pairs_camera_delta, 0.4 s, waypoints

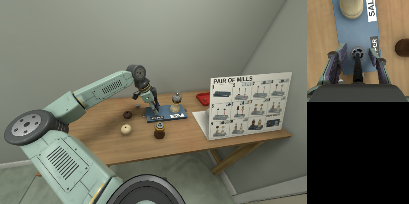R 15 38 609, 38 69 62, 2 66 -75, 55. Base. Head -9 41. Camera 1340, 0 -75 -66

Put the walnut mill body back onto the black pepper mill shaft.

position x=-17 y=-15 z=-18 rotation rx=+0.0 ry=-0.2 rz=-0.1 | base forward=+0 left=+0 turn_left=+0.0 | head pan=+0.1 tilt=+0.0
